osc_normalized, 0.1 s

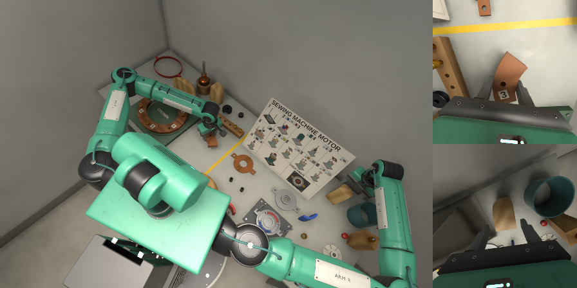R 479 -604 142, 0 0 -100, -54 -84 0, 69. L 496 63 60, 1 0 -100, -83 56 -1, 49. Base. Camera -14 -164 1015, 45 16 -88, 42 -91 4

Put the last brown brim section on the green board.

[0.000, 0.000, 0.000, 0.000, 0.000, 0.000, -0.26, 0.050, 0.169, 0.064, -0.004, 0.005, 0.144, 0.29, 0.000, 0.000, 0.000]
